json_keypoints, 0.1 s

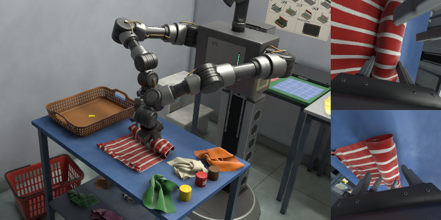R 522 -122 84, 23 23 -94, -97 14 -20, 84. L 551 -40 40, -47 -20 -86, -88 12 46, 59. Base. Camera 1591 918 947, -67 -58 -47, -68 73 7
{"right": {"points": [494.2, -149.8, 197.0, 572.3, -129.4, 94.2, 472.0, -114.9, 73.0]}, "left": {"points": [607.7, -16.7, 142.7, 516.1, -35.3, 57.8, 585.4, -45.0, 21.7]}, "base": [0.0, 0.0, 0.000]}

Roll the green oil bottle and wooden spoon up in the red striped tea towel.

{"right": {"points": [493.8, -149.7, 193.8, 572.3, -129.5, 91.2, 472.1, -115.0, 69.7]}, "left": {"points": [607.5, -16.7, 142.3, 520.0, -35.9, 55.3, 580.5, -44.5, 23.6]}, "base": [0.1, 0.0, 0.000]}
